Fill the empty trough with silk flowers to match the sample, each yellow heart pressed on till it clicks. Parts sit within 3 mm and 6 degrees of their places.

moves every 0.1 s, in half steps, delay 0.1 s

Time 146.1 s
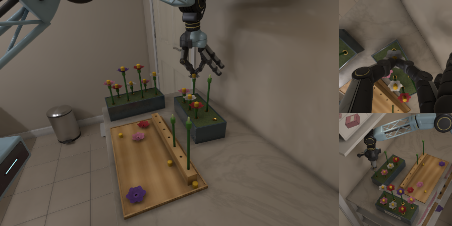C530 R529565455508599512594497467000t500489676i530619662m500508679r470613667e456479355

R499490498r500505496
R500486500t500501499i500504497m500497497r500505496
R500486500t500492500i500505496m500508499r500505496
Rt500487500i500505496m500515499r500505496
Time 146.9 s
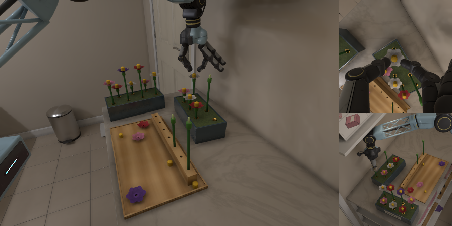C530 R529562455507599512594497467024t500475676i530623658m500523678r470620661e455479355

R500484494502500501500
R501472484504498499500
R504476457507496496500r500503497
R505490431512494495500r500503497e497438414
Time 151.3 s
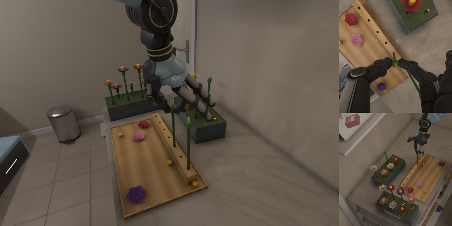C530 R502564371512596523594496466010t500482675i530611668m500515677r470613666e418433295

R552460538499506502500i500495503r500492505
R573472552502508501500i500496502r500492504
R584482561502508501500i500499500r500492504
R586484562500508500500i500497501r500493504
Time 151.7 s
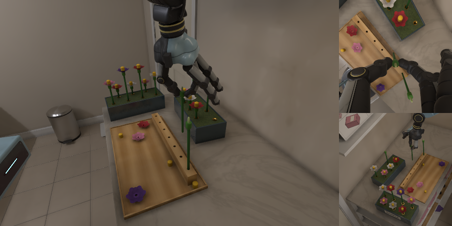C530 R515556380513596523592497462010t500482675i530604672m500515677r470602672e428437299

R588488564501510498500i500495502
R586496564501510498500i500494503r500495503
R576504555501508498500i500494503
R566512546501508498500
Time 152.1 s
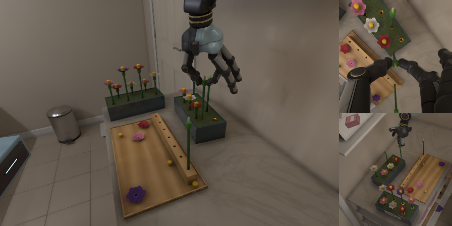C530 R533554393514597522590497456010t500482675i530599674m500515677r470596676e443447309

R547512532e541534524
R531510521501502498500e529524515
R516504509501502498500e512512508
hold
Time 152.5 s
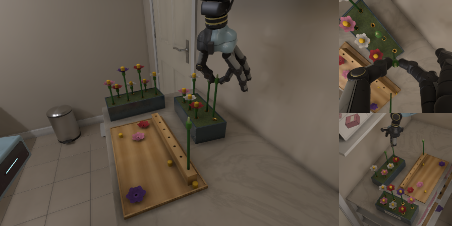C530 R543556400515597521588497453010t500482675i530596676m500515677r470595676e450453313

R498500501
hold
R500502500
R501506504496500499500
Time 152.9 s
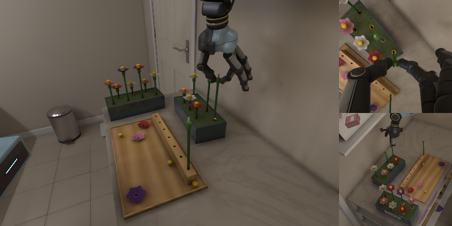C530 R543556400515596521588497453010t500482675i530596676m500515677r470595676e449453313

R502512509494500500500
R502518509
R503524503
R501536498
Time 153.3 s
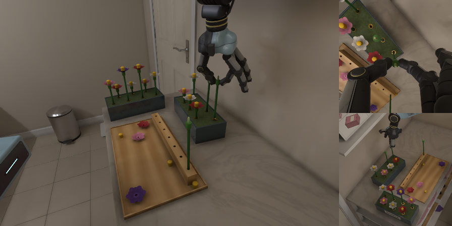C530 R543559401515597519588495453010t500482675i530596676m500515677r470595676e451455316

R500548500
R500554500
R498552499t500510496i500499500m500485494
R500542500t500503499m500495498
